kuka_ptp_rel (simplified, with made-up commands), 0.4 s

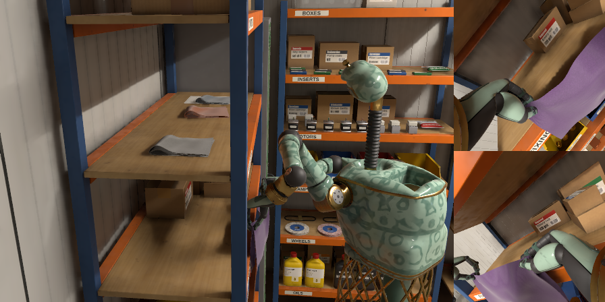R joints 85 -10 94 93 27 18 -36, 250 291 1263, -56 82 -12, 82 57 2, 0, tips 13 33 105, 17 43 106, 5 42 107. L joints 153 21 -127 108 75 -89 -111, 96 488 1262, 7 6 -100, -80 -60 -9, 0, tips 12 -37 102, 18 -48 105, 4 -48 104. Torso joints 836. Camera -743 1250 1856, 74 -59 -31, -62 -78 -1

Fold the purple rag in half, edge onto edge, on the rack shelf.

R: PTP_REL {A1 -4.19, A2 -1.82, A3 0.86, A4 -4.26, A5 -1.25, A6 4.51, A7 -3.59}
L: PTP_REL {A1 -5.20, A2 3.26, A3 14.68, A4 -8.90, A5 5.38, A6 3.58, A7 3.68}
